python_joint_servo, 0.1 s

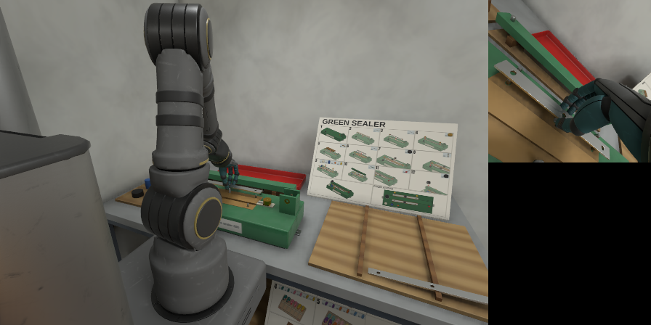R joints 5 5 31 135 -76 20 99, 429 131 90, 4 2 -100, 100 -7 3, 13, tips 13 26 105, 21 50 106, 5 52 105. Torso joints 557. Base. Camera -210 -248 437, 84 42 -34, 44 -90 -3
arm.servo_j([0.084, 0.091, 0.534, 2.350, -1.334, 0.344, 1.723])
arm.gripper.move(0.013)
arm.move_thumb(0.013, 0.026, 0.105)
arm.move_index(0.021, 0.050, 0.106)
arm.move_middle(0.005, 0.052, 0.105)
torso.move(0.557)
base.move(0.000, 0.000, 0.000)

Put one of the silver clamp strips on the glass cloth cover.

arm.servo_j([0.077, 0.112, 0.526, 2.352, -1.403, 0.347, 1.789])
arm.gripper.move(0.000)
arm.move_thumb(0.016, 0.041, 0.100)
arm.move_index(0.019, 0.041, 0.102)
arm.move_middle(0.005, 0.047, 0.103)
